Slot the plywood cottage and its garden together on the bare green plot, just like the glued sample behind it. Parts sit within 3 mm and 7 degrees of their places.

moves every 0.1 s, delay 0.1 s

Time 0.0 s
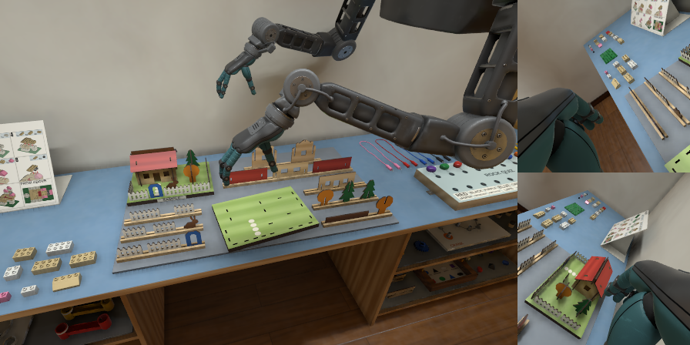C535 R480593509500600500403500475096t515488623i521606624m504606625r487607622e579562562 L494599392500600500597500526096t515512623i521394624m504394625r487393622e604571379

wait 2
Li501500500r500511501
Li502500500m501500500r500542494
Lm502500500r502564467
Li502500500r503553448
Lr503526454
Lr501503475
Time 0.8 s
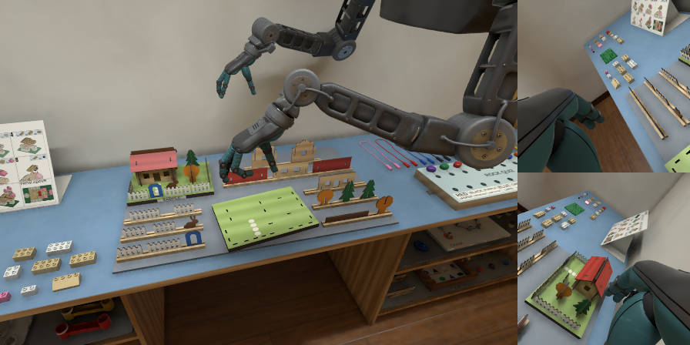C535 R480593509500600501403500475096t515488623i521606624m504606625r487607622e579562562 L494599393500600500597500526096t515512623i523395624m506394625r489456593e604571379

Lr500500491
Lt500499500i500501500m500501500r500499496
R500499499 L500501498500502500500t500488501i500515501m500512500r500500498
R501497497 L500503495500505500500
R502494493 L499507490500510500500t500485501i500513500m500512500
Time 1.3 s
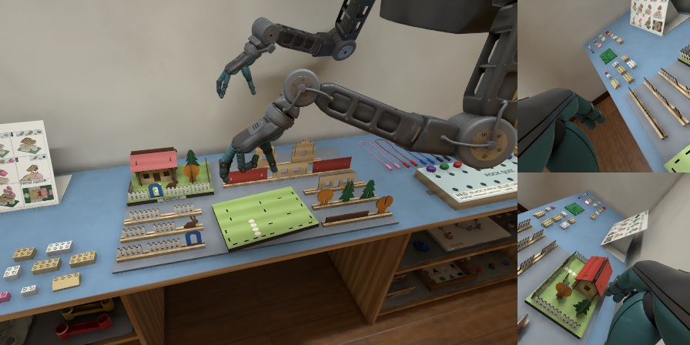C535 R480593509500600501403500475096t515488623i521606624m504606625r487607622e579562562 L494599392500600500597500524096t515509624i524399625m506397625r490460566e604571379

R503492489 L499510486500515500500t500487500i500511500m500512500
R503489486 L499511483500518500500t500487500i500512500m500512500
R504486483 L499511481500519500500t500487500i500512500m500512500
R505483480 L498511481500519500500t500488500i500512500m500512500
R505481478 L498512481501519500500t500490500i500512500m500512500
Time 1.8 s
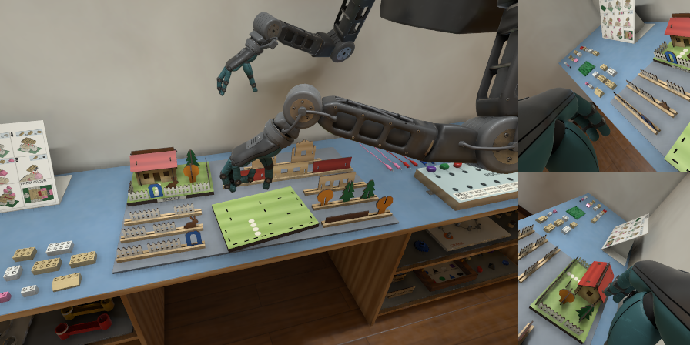C535 R482588503500600501403500475096t515488623i521606624m504606625r487607622e577564560 L494604385500600499600500497055t515488624i524420625m506417625r490460566e606567368

R506481477 L499513482501519500500t500491500i500512500m500512500
R506480476 L499512482500519500500t500491500i500505500m500511500
R506479475 L499512482500520500500t500492500i500504500m500505500
R506479475 L498512482500520500500t500497500i500502500m500504500
R506480475 L499513482500520500500
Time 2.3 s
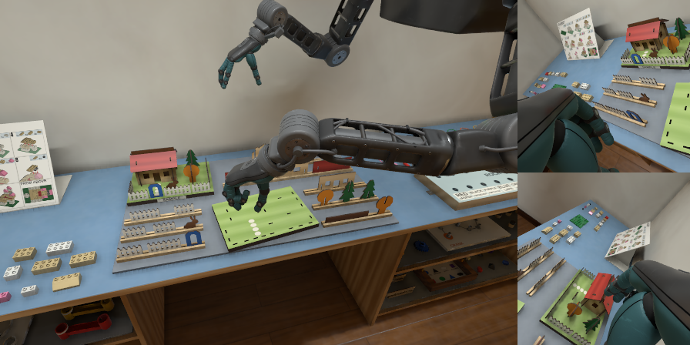C535 R485577489500600501403500475096t515488623i521606624m504606625r487607622e568567551 L493612374500600499591499459024t515473625i524434626m506434625r490460566e602559355

R506480476 L499513482500519500500t500495499i499504499m500505499r500500499
R506481478 L499512482501519500500t500499500i500501500m500501500r499500500
R505483480 L499512482501520500500t501493498i500503499m500503499r500500499
R504486482 L499512483500520500500t500501500i500498500m501499500r500500501
R504488485 L498511484499518500500
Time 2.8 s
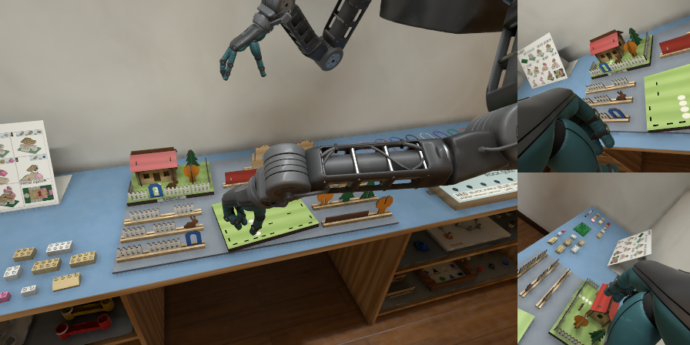C535 R488567477500600501403500475096t515488623i521606624m504606625r487607622e560568541 L492618365500600500571500429016t515469624i524438625m506437625r490460566e593555352

R503491489 L499509487499515500500
R502494493 L500506490500510500500
R501497496 L500504495500506500500
hold
R500500500
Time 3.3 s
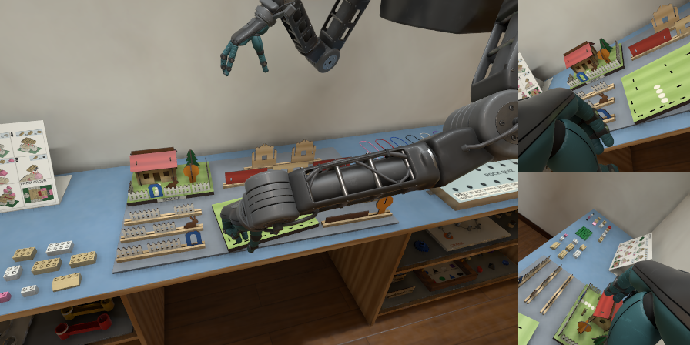C535 R490564473500600501403500475096t515488623i521606624m504606625r487607622e558568538 L492622359500600500555500417020t515471624i523435625m507436625r490460567e587553353

hold
hold
B504500497
B514500488
B527500477
B540501465
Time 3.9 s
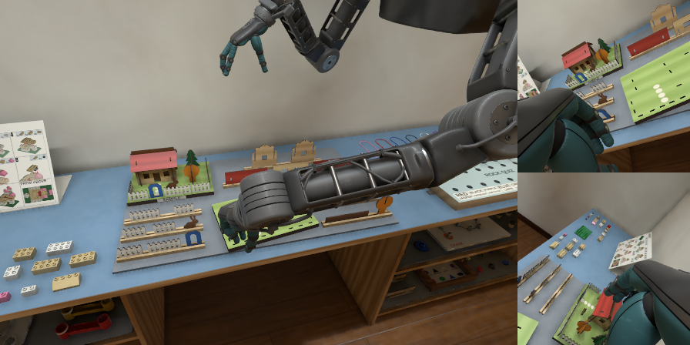C535 R487564475500600501403500477096t515488623i521606624m504606625r487607622e555568538 L487622361500600499553499415020t515471624i523435625m507436625r490460567e578553353

B551502457
B558503450
B562506447
B563509446
R500500499 B560511448
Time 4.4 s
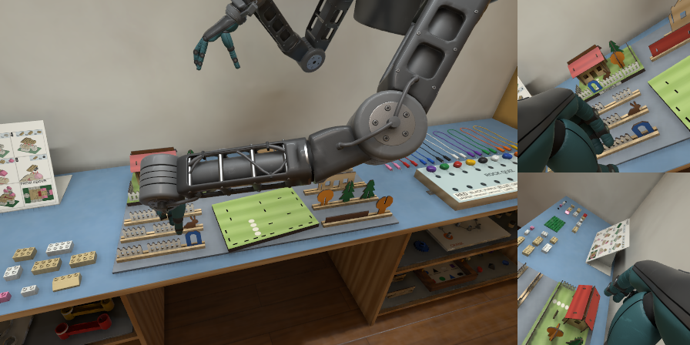C535 R462564488500600500400500494096t515488623i521606624m504606625r487607622e540568538 L443622376500600499537499407020t515471624i523435625m507436625r490460567e529553352

B553512453
B544511461
B533509470
B520507481
hold
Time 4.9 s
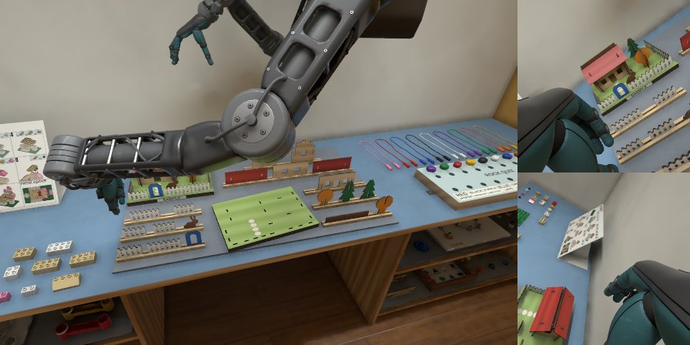C535 R445563498500600500400500508096t515488623i521606624m504606625r487607622e531568537 L409622390500600499524499403020t515471624i523435625m507436625r490460567e497552353

L502501499
hold
hold
hold
hold
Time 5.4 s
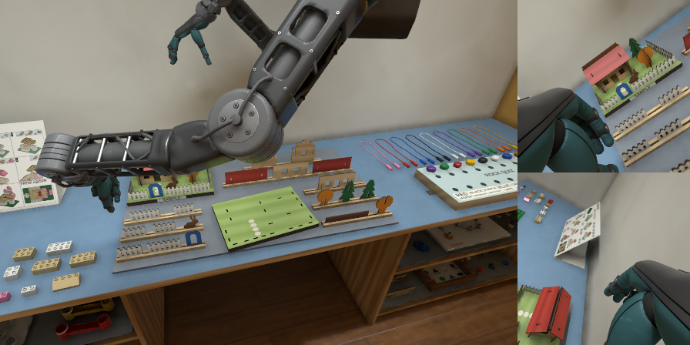C535 R444563499500600500400500510096t515488623i521606624m504606625r487607622e530568537 L407622391500600499523499403020t515471624i523435625m507436625r490460567e495552353

R500501500 L500501500
R500505500e500505500 L500505500e500505500
R500512500e500512500 L500512500e500512500
R500519500e500519500 L500519500e500519500
R500525500e502522500 L500524500e499522502
R500526500e503522500 L500526500e499522502
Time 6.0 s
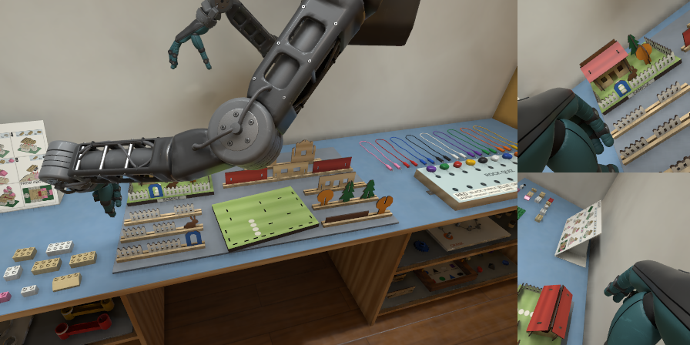C535 R444568499500600500400500510096t515488623i521606624m504606625r487607622e531572537 L407627391500600499523499403020t515471624i523435625m507436625r490460567e494557353

R500523500e502521500 L500523500e500521501
R500521500e501521500 L500521500e500521500
R500521500e500521500 L500521500e500521500
R500520500e500521500 L500521500e500521500
R500519500e499520500 L500520500e500520499
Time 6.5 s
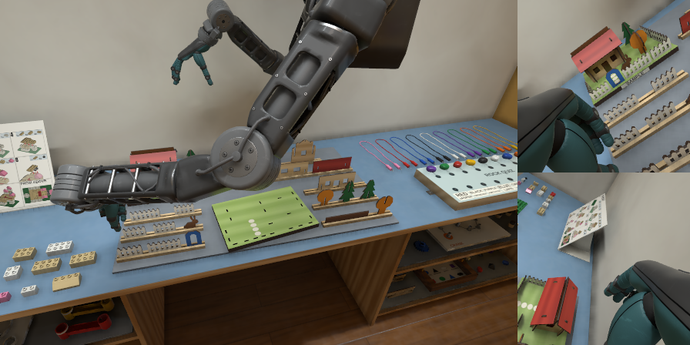C535 R444582499500600500400500510096t515488623i521606624m504606625r487607622e532586537 L407641391500600499523499403020t515471624i523435625m507436625r490460567e494571354

R500519500e499520500 L500519500e500520499
R500515500e496520500 L500515500e501520498
R500508500e495514500 L500508500e501514497
hold
hold
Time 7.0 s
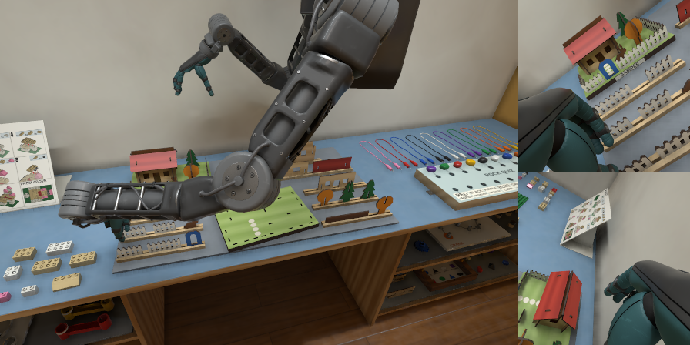C535 R444590499500600500400500510096t515488623i521606624m504606625r487607622e530594537 L407648392500600499523499403020t515471624i523435625m507436625r490460567e494579353

hold
hold
L500501502
L499503504
L499513504
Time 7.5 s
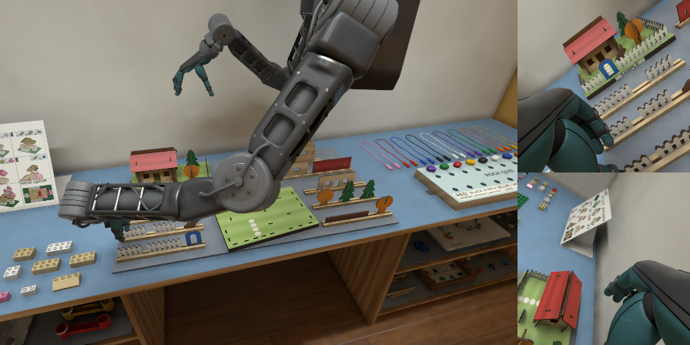C535 R444589499500600500400500510096t515488623i521606624m504606625r487607622e530594537 L407648392500600499523499403020t515471624i523435625m507436625r490460567e494579353

L500524502
L500531501500500501500
L500532501
L500526500
L500518500
